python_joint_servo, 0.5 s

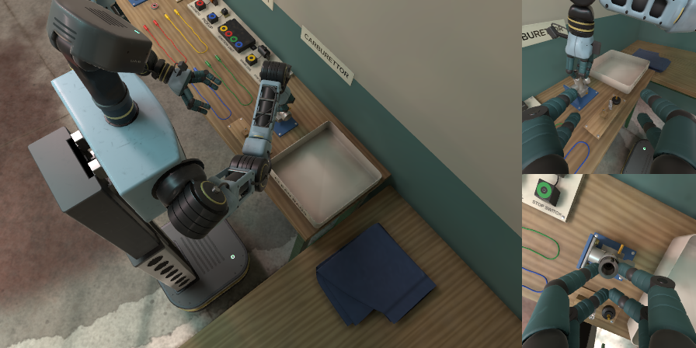R joints 36 -13 -39 68 10 -91 105, 517 64 995, 20 10 -98, 44 -90 0, 18, tips 19 -17 131, 19 17 131, -19 6 127, -19 -7 127. L joints -36 113 -27 142 -95 -34 -119, 319 167 1087, 54 -74 -41, -81 -59 0, 79, tips 19 48 131, 19 -48 131, -19 -48 131, -19 48 131. Torso joints 878. Base. Camera 35 -499 2074, 24 33 -91, 81 -59 0
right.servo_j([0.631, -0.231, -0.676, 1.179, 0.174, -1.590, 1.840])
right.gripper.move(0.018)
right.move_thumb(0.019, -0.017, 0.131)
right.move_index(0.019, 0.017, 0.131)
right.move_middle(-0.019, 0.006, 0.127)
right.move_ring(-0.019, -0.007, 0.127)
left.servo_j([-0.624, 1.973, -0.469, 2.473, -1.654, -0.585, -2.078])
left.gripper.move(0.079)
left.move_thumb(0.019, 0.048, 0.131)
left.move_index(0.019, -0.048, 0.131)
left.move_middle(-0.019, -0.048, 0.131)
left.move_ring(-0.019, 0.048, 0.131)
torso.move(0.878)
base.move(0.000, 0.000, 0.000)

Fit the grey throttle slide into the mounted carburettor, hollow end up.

right.servo_j([0.632, -0.215, -0.699, 1.175, 0.196, -1.575, 1.854])
right.gripper.move(0.003)
right.move_thumb(0.019, -0.010, 0.129)
right.move_index(0.019, 0.006, 0.127)
right.move_middle(-0.019, 0.003, 0.126)
right.move_ring(-0.019, -0.004, 0.126)
left.servo_j([-0.623, 1.974, -0.469, 2.473, -1.654, -0.586, -2.077])
left.gripper.move(0.080)
left.move_middle(-0.019, -0.049, 0.131)
left.move_ring(-0.019, 0.049, 0.131)
